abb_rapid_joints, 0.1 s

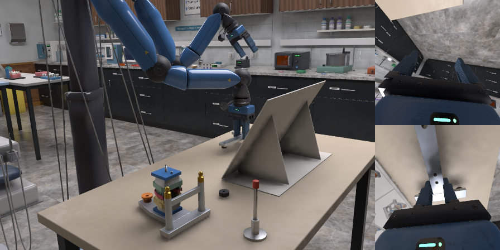R joints -24 26 61 0 -86 -32, 543 -6 45, 1 0 -100, -83 55 0, 30. L joints 15 17 127 0 -110 25, 551 341 349, 55 14 -82, -57 78 -24, 94. Torso joints 830. Base. Camera 631 -1333 439, -22 94 -25, 98 22 -4
T_ROB_R: MoveAbsJ [-24.3,25.7,61.1,0.1,-86.3,-32.2], vmax, fine, tool0;
T_ROB_R: g_MoveTo 29.6;
T_ROB_L: MoveAbsJ [14.9,17.2,126.8,0.2,-109.5,25.3], vmax, fine, tool0;
T_ROB_L: g_MoveTo 94.0;
Set_torso [830.4];
Set_base [0.0,0.0,0.0];

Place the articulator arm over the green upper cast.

T_ROB_R: MoveAbsJ [-20.2,19.8,74.4,-0.2,-93.6,-30.9], vmax, fine, tool0;
T_ROB_R: g_MoveTo 0.0;
T_ROB_L: MoveAbsJ [14.9,17.2,126.9,0.2,-109.5,25.3], vmax, fine, tool0;
Set_base [0.0,-0.1,0.0];
